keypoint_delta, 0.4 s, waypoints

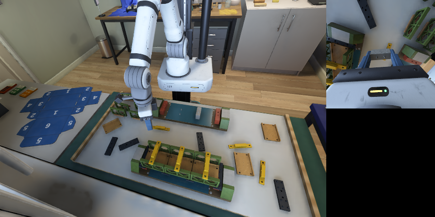R -107 493 407, 0 100 -1, -13 0 99, 54. Camera 599, -7 72 70, 100 10 0

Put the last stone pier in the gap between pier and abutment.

R621514599475501512527500493
